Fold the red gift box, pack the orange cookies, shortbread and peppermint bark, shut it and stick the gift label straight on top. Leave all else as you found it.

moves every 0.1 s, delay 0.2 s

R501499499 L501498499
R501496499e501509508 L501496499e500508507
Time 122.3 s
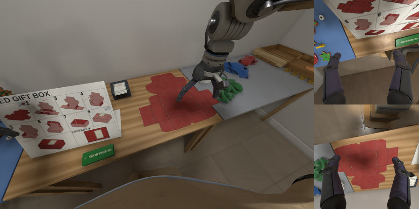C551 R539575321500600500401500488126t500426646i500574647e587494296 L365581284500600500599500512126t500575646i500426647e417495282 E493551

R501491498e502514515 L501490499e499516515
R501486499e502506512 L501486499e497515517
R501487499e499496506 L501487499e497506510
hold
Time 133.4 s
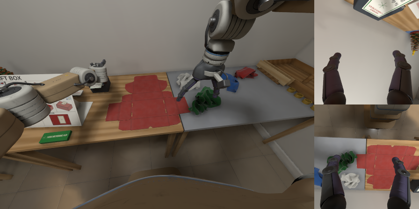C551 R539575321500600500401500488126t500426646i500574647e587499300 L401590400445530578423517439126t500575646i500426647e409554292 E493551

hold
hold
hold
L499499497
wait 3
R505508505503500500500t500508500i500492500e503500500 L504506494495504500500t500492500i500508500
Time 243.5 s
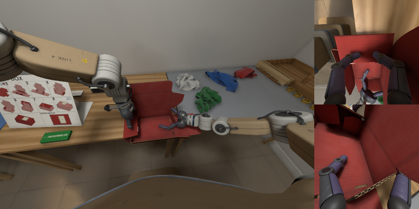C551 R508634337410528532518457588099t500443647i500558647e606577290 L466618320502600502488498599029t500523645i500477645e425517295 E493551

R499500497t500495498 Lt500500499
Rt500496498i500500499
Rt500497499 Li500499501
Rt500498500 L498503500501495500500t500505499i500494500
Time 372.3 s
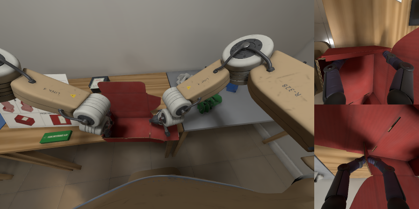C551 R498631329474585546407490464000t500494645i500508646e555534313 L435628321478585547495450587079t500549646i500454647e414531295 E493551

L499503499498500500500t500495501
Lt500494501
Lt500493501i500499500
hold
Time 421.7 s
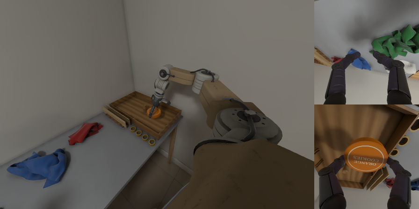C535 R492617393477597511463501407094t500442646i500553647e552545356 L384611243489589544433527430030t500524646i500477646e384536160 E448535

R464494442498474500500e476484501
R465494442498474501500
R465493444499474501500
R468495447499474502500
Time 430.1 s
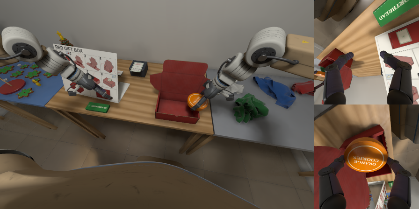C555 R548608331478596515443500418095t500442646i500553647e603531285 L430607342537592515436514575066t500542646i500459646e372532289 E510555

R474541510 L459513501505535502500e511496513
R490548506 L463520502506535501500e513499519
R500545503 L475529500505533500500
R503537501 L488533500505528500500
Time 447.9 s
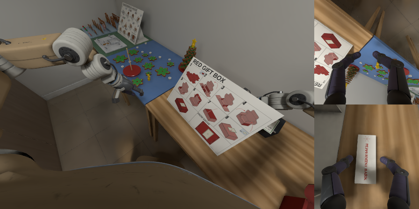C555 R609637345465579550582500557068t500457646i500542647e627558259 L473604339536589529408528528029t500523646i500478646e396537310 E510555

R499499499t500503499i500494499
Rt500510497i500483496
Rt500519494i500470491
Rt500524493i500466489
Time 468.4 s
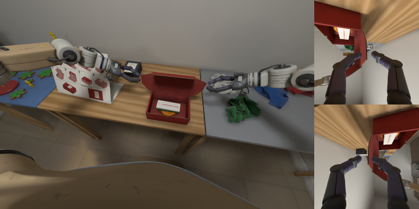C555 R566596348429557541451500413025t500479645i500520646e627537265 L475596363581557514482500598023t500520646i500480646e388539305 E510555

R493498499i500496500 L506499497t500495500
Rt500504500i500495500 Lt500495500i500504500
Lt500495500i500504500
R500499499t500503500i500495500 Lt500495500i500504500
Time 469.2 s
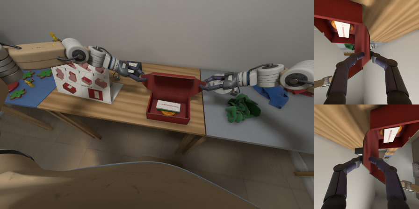C555 R558597349429557541450500414009t500487646i500512646e625537267 L482596363581557513484500599005t500510646i500488646e393539308 E510555

Rt500505500i500495500 Lt500497498i500504498
Rt500503499i500496498 Lt500493496i500512495
Rt500507496i500489494 Lt500488493i500518491
Rt500512493i500482490 Lt500488494i500518491
Lt500488494i500518491
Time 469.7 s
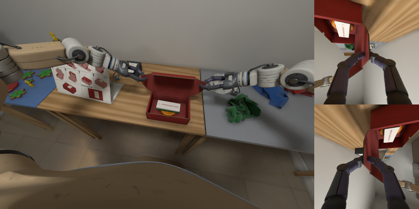C555 R558596349429557541450500414001t500490647i500508647e625537267 L482596363581557513484500599000t500507646i500490646e393539308 E510555

Rt500513494i500482491
R500498498500502500500t500512494 L499498498500498500500
R497498492500509499500 L499498491500490501500
R494498485499517498500e510496487 L499498484500482502500
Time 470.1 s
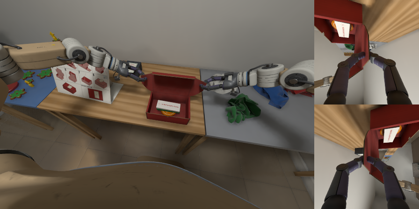C555 R558597349429557541450500414000t500492645i500507646e625537267 L482596363581557513484500599000t500506645i500491646e393539308 E510555

R491498480499520499500 L501498479500479501500
R489498482500520500500 L504498479500480500500
R486500485500519500500 L507500480500481500500
R484499487500518500500 L511499481500482500500e504501503
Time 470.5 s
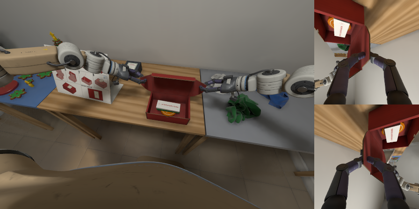C555 R557596345439559553434500425000t500491646i500506646e629536262 L482596359576559529465500594000t500506645i500491646e386540304 E510555

R481499489500518500500i500485493 L514499482500482499500t500487494i500515493e511501508
R480500491500518500500 L516500484500482499500e518500514
R480501493500518501500 L517501486500482500500e527501519
R481501495500517500500 L517501488499482501500
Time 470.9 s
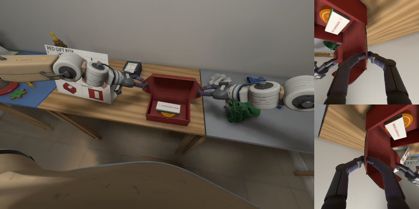C555 R553597340456559567416500445000t500491645i500505645e628538263 L484597353565559548441500581000t500507645i500493645e386541304 E510555

R480502498500517500500 L519502490499482500500
R480502498500516500500 L518503491500483500500
R485507490503507501500 L511508485503493498500
R490514481505497501500i500483490 L504514477505504497500i500518491
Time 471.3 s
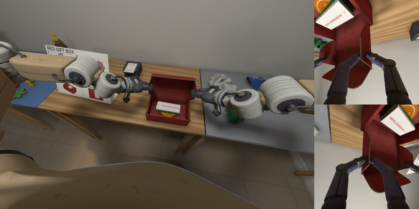C555 R546597338474559576405500467000t500492645i500506646e619537275 L490597349551559563422500562000t500506645i500491646e399540312 E510555

R494519476506491502500 L498519474505509497500
R496518480506491502500e528553462 L497519479505510497500e464550471
R500518484507490503500t500510496i500480489e521557459 L497520485505510496500e471549468
R500524485509489504500e513557458 L496525486507511493500t500490496i500520489e478546467
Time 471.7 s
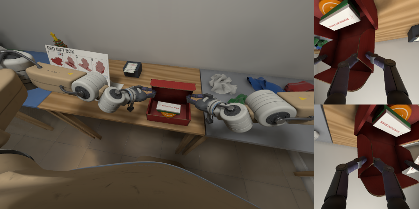C555 R542602332474554580405499469000t500492644i500508647e619545274 L492601341551553567420500560000t500505645i500489647e399549311 E510555

R501528486512489505500e506548462 L496530486509511492500
R501530487513490505500e502535471 L495531488511511491500
R501528489512490504500t500507498i500485493 L496529490509510492500t500493497i500515493
R500518493507493503500t500502499i500496498 L498520494506507495500t500498499i500505498
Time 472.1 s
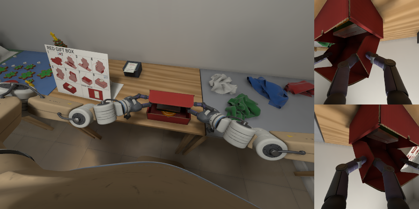C555 R542610326462545581409499458000t500492644i500508647e625565258 L489610335563544564429501570000t500505645i500489647e388566298 E510555

Rt500498500i500501500 Lt500502500i500499500
Rt500496500i500503499 L502502498501502500500t500504501i500497500
Rt500494500i500506499 Lt500507501i500495500
Rt500490501i500509499 Lt500511501i500493499
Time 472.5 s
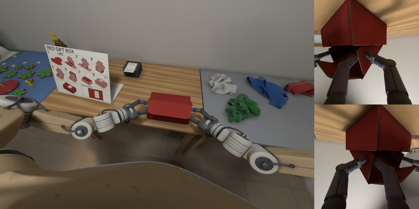C555 R543618323454535581413499451001t500492644i500510648e625571253 L488617333571534561435500576001t500505644i500488648e387572293 E510555

Rt500490502i500507500 Lt500511501i500496499
Rt500491502i500503500 L500499499t500509500i500499499
Rt500494501 Lt500503501
Rt500502500 Lt500499500
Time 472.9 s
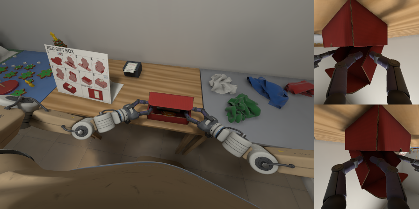C555 R542618323453535581413499450019t500481645i500517647e625571253 L488618333572534561436500576017t500516646i500482647e387572293 E510555

R500498499501498500500t500505500 L500498499500501500500t500497500
R500496498501493500500 L499496498500506500500
R501494496500488500500t500503500 L498493496500513500500
R500491490500482500500 L497491490500519500500
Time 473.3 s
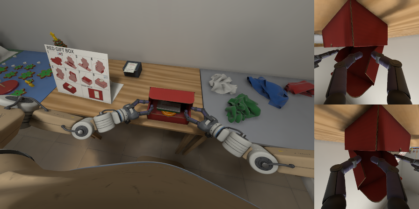C555 R542618323452534581414500449021t500480646i500517647e625571253 L488618333572534560436500577019t500519646i500482647e387571293 E510555

R500489485500478499500 L494490487500522501500
R510490485498479498500 L486490490499521502500
R522493489497483497500 L476492496498517504500
R532494491496489496500 L467494501497512506500
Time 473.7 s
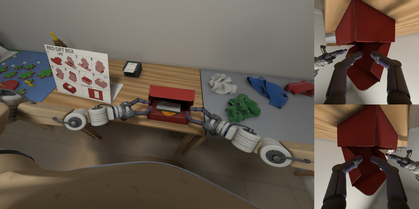C555 R542615319435534568428500431018t500482646i500517647e630562251 L488615329584534542455499589018t500518646i500483647e381562293 E510555

R534495493496493495500e512474485 L465495504497507506500e484475489
R523496495497496496500 L477496504e491484494
hold
R501499499 L499499500500501501500
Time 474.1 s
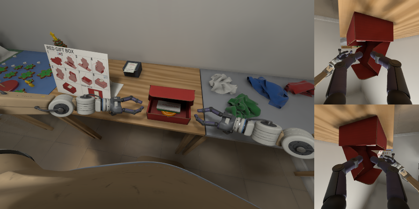C555 R552613315427541555440500420018t500482646i500517647e636551244 L476613329587541526471500596018t500518646i500483647e373551289 E510555

hold
hold
R504499499500499500500t500493500i500507500 L501488499499502502500t500508500i500493500
R509500498500497499500t500481500i500519500 L502477500496505504500t500516500i500484500
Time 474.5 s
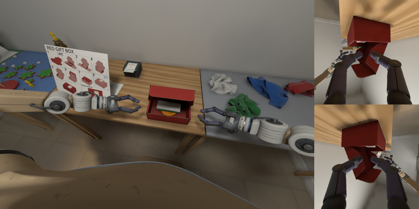C555 R555613315427542553442500419018t500482646i500517647e637549244 L474612329587542525472500596018t500518646i500483647e373549289 E510555

R512500498499495499500t500471500i500530500 L504467502494507505500i500485500
R514501498499495499500t500464500i500537500 L504464502493509507500
R515502499499493498500t500462499i500539499 L505460502493510508500
R515503500500492498500t500464495i500540494 L507459502492510509500
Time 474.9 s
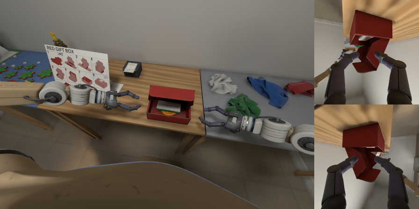C555 R558613314425543550445500417050t500466647i500532647e638548243 L475605330586547518478504597042t500531646i500471647e372544289 E510555

R511506505499491498500t500467488i500540485 L514462503492510509500
R507509509499490497500t500472484i500531484 L522466506491511509500e533470532
R502511513499489497500t500482487 L530472508491511509500
R498511514499490498500t500491493 L535479509492511509500
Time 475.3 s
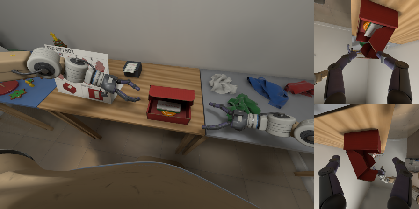C555 R563615315421546541454500411126t500420642i500580643e637546244 L478590330582558501490512599050t500533646i500467647e377534295 E510555

R495511514499492498500t500496496 L537483508492510508500
R494510513500493498500t500499498 L537485507493509508500
R493510513500493497500t500500499 L537486507493509508500
R494510514499493497500 L538487507493509507500
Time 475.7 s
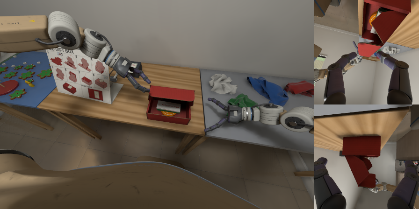C555 R563620320417548529467500406126t500402630i500599631e632548255 L491582334573566482503524597050t500533646i500467647e395524309 E510555

R494510514499493498500 L539492506494508507500
R494509512499494498500 L538499504495507506500
R494509511500494498500 L536508501497505504500
R492509510500495498500 L530516498499502502500
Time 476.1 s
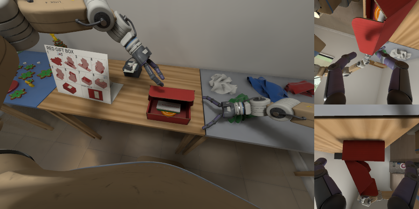C555 R561625326416551520477500403126t500402629i500599631e625551264 L506577336562571466512535593050t500533646i500467647e421518316 E510555

R475512509 L524519496
R459514508 L518518496
R455511506 L514516496
R464506504t500506505i500494503 L511513496
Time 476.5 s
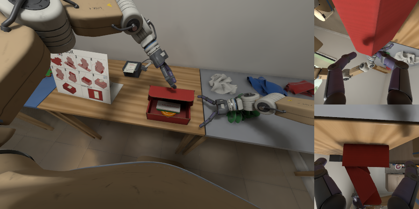C555 R556630330416553513484500401126t500402629i500599631e617554272 L519583336557572460515538591050t500533646i500467647e440521316 E510555

R480501502t500502501i500498501 L507507497
R494498500t500505504i500492506 L502502498
R502496498t500508507i500491506
R503496498t500509508i500489507
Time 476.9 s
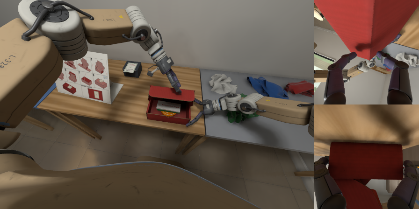C555 R542634332416553513484500401126t500405631i500595633e611558276 L525589335557572460515538591050t500533646i500467647e445525316 E510555

Rt500510508i500504497
Rt500501500i500491505
Rt500501499i500488506
Rt500498498i500484508
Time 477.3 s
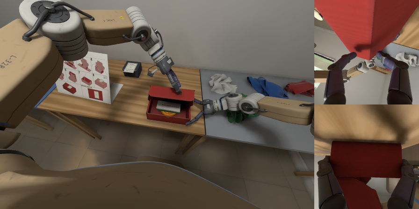C555 R543633333416553514484500401126t500412638i500590637e612558276 L525589335557572461515538591050t500533646i500467647e445525316 E510555

Rt500503502i500487507
Rt500506504
Rt500508505i500490505 L498499498
Rt500508504i500488505 L497499498
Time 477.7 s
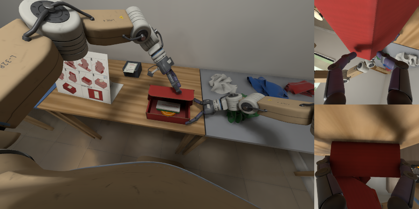C555 R543633332416553513484500401126t500411636i500584640e611558276 L524589336557572461515538591050t500533646i500467647e445525316 E510555

Rt500509504i500486506
Rt500509505i500485507
Rt500510505i500483507
Rt500510505i500482507
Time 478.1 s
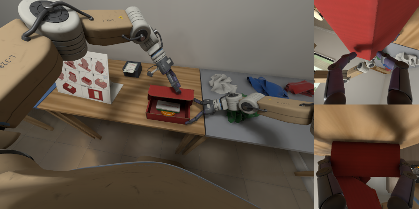C555 R543633332416553514484500401126t500412637i500585640e611558276 L524589335557572461515538591050t500533646i500467647e445525316 E510555

Rt500512506i500480508 L498501497499500500500
L497507496
Rt500514506i500479508 L497512492503501500500
Rt500515507i500477509 L496513487510501501500
Rt500515507i500476509 L496511483515501501500
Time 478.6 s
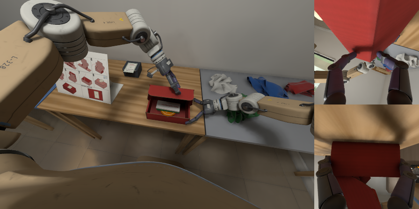C555 R543633332416553514484500401126t500413638i500584640e611558276 L524591335557572461515538591050t500533646i500467647e444526316 E510555

Rt500516507i500474509 L496510484516501501500i500501500
Rt500517507i500473509 L497509486515501501500
Rt500518508i500471510 L497508488514501501500
L497506491510500500500
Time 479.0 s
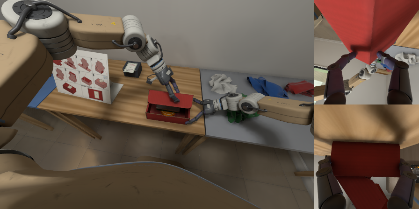C555 R543633333416553514484500401126t500414638i500584640e612558276 L523596329556579474516520597051t500534646i500466647e437525317 E510555

L498503495505500500500i500502500
hold
hold
L498505495508500500500e500496499
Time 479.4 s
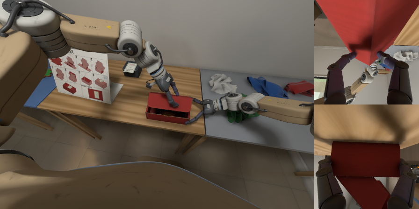C555 R543633333416553514484500401126t500414638i500584640e612558276 L523598327555582484516508598050t500534646i500467647e433524318 E510555

L497511492516500500500
L497515491521500499500
L497514494522500497500
L498514498521500497500
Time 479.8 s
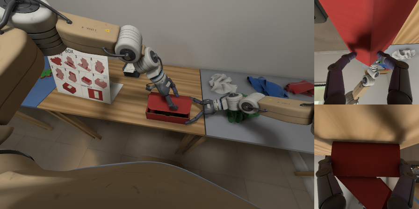C555 R543633333416553514484500401126t500414638i500583640e612557276 L522601326555583496516494598050t500534646i500467647e432522317 E510555

L499513501518500497500t500499501
L500512504512500498500
L500512506507500499500
L499513503508500499500
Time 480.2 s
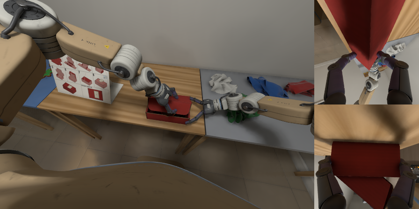C555 R543633333416553514484500401126t500414638i500583640e612558276 L522607326558579517516468593050t500534646i500467647e432525318 E510555

L498515497512500498500
L498515492517500497500t500500499
L497514490519499497500
L498509492513499497500i500503500
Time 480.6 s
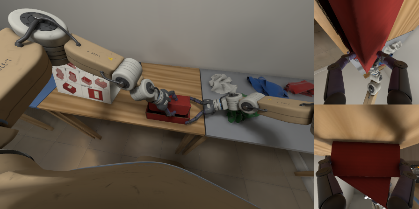C555 R543633333416553514484500401126t500414638i500583640e612558276 L522612326560575527516455588050t500533647i500466647e432530318 E510555

hold
Rt500519508i500473509 L499500499
L499500499501500500500t500495499i500507499
Lt500493499i500509499
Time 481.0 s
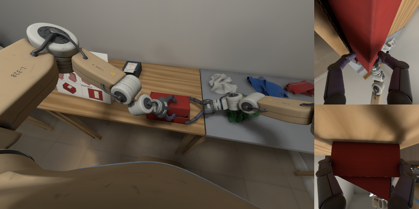C555 R543633333416553514484500401126t500414638i500583640e612558276 L522615324562568538513443581052t500535646i500466647e434536319 E510555

hold
Lt500493499
hold
Lt500495499i500505499
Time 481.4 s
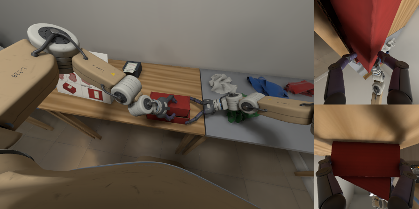C555 R543633333416553514484500401126t500414638i500584640e612558276 L522615324562568539513442580049t500535646i500469646e434536319 E510555

L498499496496500501500t500496499i500503499e501495500
L497500491491501502500t500497500i500502500e500491501
L496503486489501502500t500497500i500501500
L496506484488500502500t500494499i500504499
L497511484488500502500t500497499i500497500
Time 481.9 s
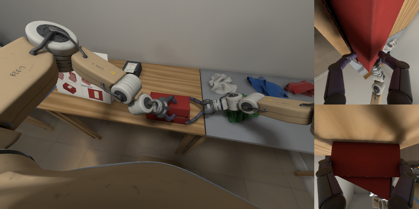C555 R543633333416553514484500401126t500414638i500584640e611558276 L521616323561571535514447583051t500536646i500468646e434535319 E510555

L498513488490500501500t500496499
L498514493493500501500t500497500
L498514495494501501500
L499510497t500495500
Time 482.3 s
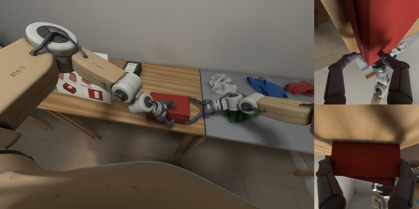C555 R543633333416553514484500401126t500414638i500584640e611558276 L520620317560577524515460591051t500536646i500469646e434536319 E510555

L499505498498500500500
Lt500494500
hold
Ri500475509
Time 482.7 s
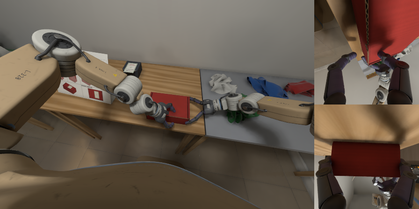C555 R543633333416553514484500401126t500414638i500584640e612558276 L520625316559578519516465592051t500535646i500467646e433539319 E510555

Rt500508504i500488505 L499496499t500494499
Rt500499500i500500501 L499489499i500501500
Rt500497498i500502499 L498476499t500493499i500505500
Rt500496496i500503497 L495463499t500495500e495468499
R503498498t500488490i500514491 L479462502498500500500i500505500
